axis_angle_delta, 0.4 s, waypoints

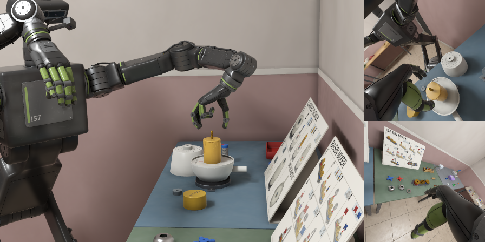R 520 -159 375, 0 0 -100, 100 0 0, 96, tips 15 -12 123, 21 106 124, 4 106 125, -13 107 122, -28 104 102. L 435 399 199, 0 0 -100, 79 62 0, 67, tips 14 -6 124, 24 -88 125, 6 -88 125, -10 -40 66, -21 -39 59. Base. Camera 1690 -722 586, -76 61 -22, 63 78 -4

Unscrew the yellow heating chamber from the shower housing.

right position: 0.0 0.1 0.0
left position: 0.1 0.0 -5.3; rotation: -0.11 -0.35 -0.93 0.7; gripper: 6.8; index: 0.0 0.0 0.0; middle: 0.0 0.0 0.0; ring: 0.0 0.0 0.0; little: 0.0 0.0 0.0
base: 0.0 0.0 0.0
